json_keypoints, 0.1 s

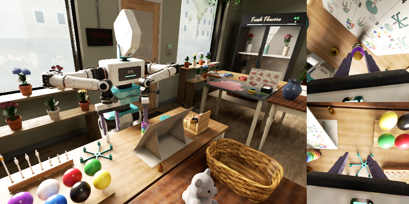R 433 -331 218, 15 -1 -99, -10 -99 0, 68. L 396 -51 185, 5 1 -100, 78 -63 3, 44. Base. Camera 1174 -702 733, -68 63 -38, 67 74 3
{"right": {"points": [415.4, -328.9, 336.8, 437.7, -286.9, 218.2, 428.5, -374.3, 218.1]}, "left": {"points": [390.6, -52.1, 304.9, 421.2, -71.0, 186.0, 371.2, -30.8, 184.1]}, "base": [0.0, 0.0, 0.000]}

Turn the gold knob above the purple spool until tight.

{"right": {"points": [415.3, -328.9, 336.6, 437.6, -287.0, 217.9, 428.4, -374.3, 217.8]}, "left": {"points": [394.6, -51.8, 302.8, 425.1, -66.1, 183.2, 367.4, -37.9, 182.4]}}
